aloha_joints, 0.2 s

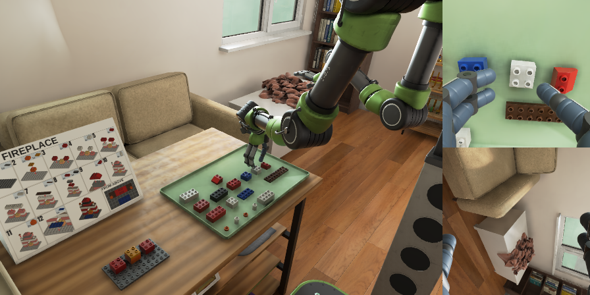R joints 25 -6 115 0 -89 -13, 538 -411 269, 83 -23 -50, 51 -4 86, 126, tips 0 -75 146, 12 74 147, -12 74 147. L joints -27 16 63 39 -65 104, 499 -60 61, 0 1 -100, -1 -100 -1, 43, tips 0 31 145, 12 -30 147, -12 -30 147. Torso joints 747. Base. Camera -146 858 751, 58 -64 -50, -72 -69 4
[-0.467, 0.276, 1.101, 0.686, -1.128, 1.807, 0.34, 0.000, 0.031, 0.145, 0.012, -0.030, 0.147, -0.012, -0.030, 0.147, 0.433, -0.096, 2.014, -0.002, -1.562, -0.226, 1.00, 0.000, -0.075, 0.146, 0.012, 0.074, 0.147, -0.012, 0.074, 0.147, 0.747, 0.000, 0.000, 0.000]

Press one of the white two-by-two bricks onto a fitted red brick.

[-0.481, 0.296, 1.055, 0.700, -1.098, 1.795, 0.34, 0.000, 0.030, 0.145, 0.012, -0.030, 0.147, -0.012, -0.030, 0.147, 0.433, -0.097, 2.015, -0.001, -1.561, -0.227, 1.00, 0.000, -0.075, 0.146, 0.012, 0.074, 0.147, -0.012, 0.074, 0.147, 0.747, 0.000, 0.000, 0.000]
